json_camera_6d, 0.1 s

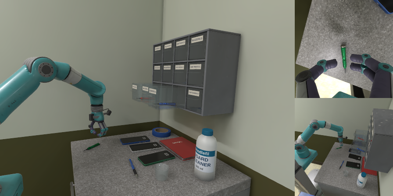R -248 187 856, -2 99 15, 85 9 -52, 22, tips 0 -19 108, 10 17 109, -10 17 109. Camera 372, 2 -99 -15
{"arm": {"position": [-0.248, 0.187, 0.856], "rotation": [0.531, -0.118, 0.839, 0.847, 0.094, -0.522], "gripper": 0.022, "thumb": [0.000, -0.019, 0.108], "index": [0.010, 0.017, 0.109], "middle": [-0.010, 0.017, 0.109]}}

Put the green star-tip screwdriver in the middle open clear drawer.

{"arm": {"position": [-0.249, 0.189, 0.856], "rotation": [0.531, -0.119, 0.839, 0.847, 0.096, -0.522], "gripper": 0.021, "thumb": [0.000, -0.018, 0.108], "index": [0.010, 0.017, 0.109], "middle": [-0.010, 0.017, 0.109]}}
